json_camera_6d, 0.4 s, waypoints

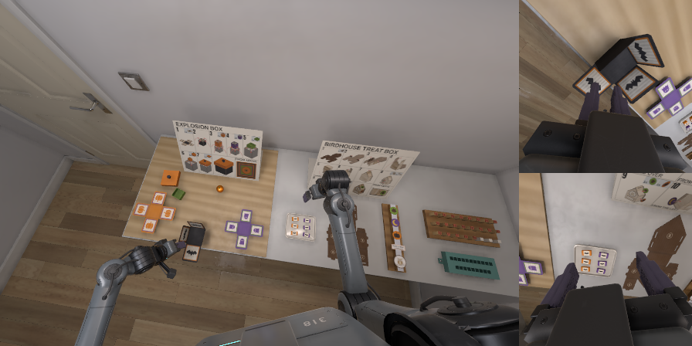R 247 101 806, 0 36 93, 98 -19 7, 94. L -347 321 815, 18 17 97, 83 -56 -5, 22. Base. Camera 990, 0 -36 -93
{"right": {"position": [0.247, 0.101, 0.806], "rotation": [-0.202, -0.913, 0.355, 0.979, -0.188, 0.074], "gripper": 0.094}, "left": {"position": [-0.347, 0.321, 0.815], "rotation": [-0.531, -0.811, 0.245, 0.828, -0.559, -0.055], "gripper": 0.022}, "base": [0.000, 0.000, 0.000]}

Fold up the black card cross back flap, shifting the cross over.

{"right": {"position": [0.247, 0.101, 0.806], "rotation": [-0.202, -0.913, 0.355, 0.979, -0.189, 0.073], "gripper": 0.094}, "left": {"position": [-0.336, 0.371, 0.803], "rotation": [-0.929, -0.356, 0.100, 0.351, -0.934, -0.059], "gripper": 0.022}, "base": [0.000, 0.000, 0.000]}
